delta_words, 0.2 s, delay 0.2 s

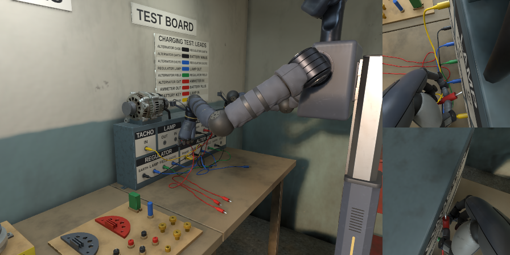R 149 325 1505, -67 73 -16, 45 57 69, 0, tips 18 36 105, 19 57 107, 7 45 62, -10 43 56, -22 42 50. L -41 340 1203, -6 80 59, 28 -56 78, 1, tips 21 -35 106, 23 -56 107, 7 -45 63, -10 -43 55, -22 -42 50. Base. Camera 496, 0 21 98, 100 0 0

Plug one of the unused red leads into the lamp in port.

R right 0 tipaway 0 open 1t504525482i506477481m500500500r500500500l500500500 L right 3 up 1 away 5 close 1t502488493i498511493m500500500r500500500l500500500 B500500500
